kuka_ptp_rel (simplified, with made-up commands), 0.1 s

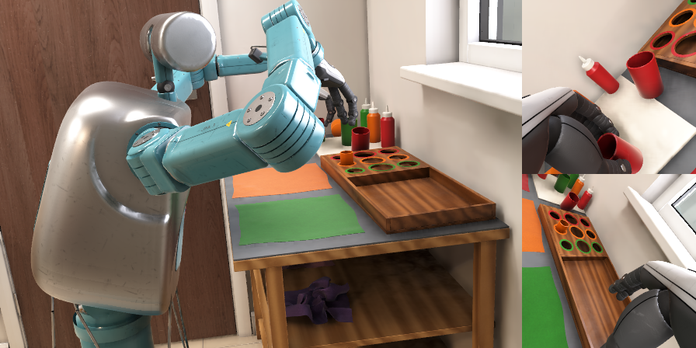R joints 137 58 -70 125 100 -86 42, 480 -180 218, 0 0 -100, 87 50 0, 96, tips 15 -12 123, 21 106 124, 4 106 125. L joints -25 113 49 86 104 -53 2, 647 433 95, 0 0 -100, -98 21 0, 27, tips 15 -25 124, 21 -66 125, 4 -67 125. Torso joints 70. Base. Camera 154 -1216 442, 17 95 -28, 98 -20 -9

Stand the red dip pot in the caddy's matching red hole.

L: PTP_REL {A1 0.56, A2 0.73, A3 0.06, A4 1.63, A5 -0.26, A6 0.02, A7 1.52}
L: GRIP(11.5)
L: SET_thumb({thumb_x 0.1, thumb_y -1.1, thumb_z -0.1})
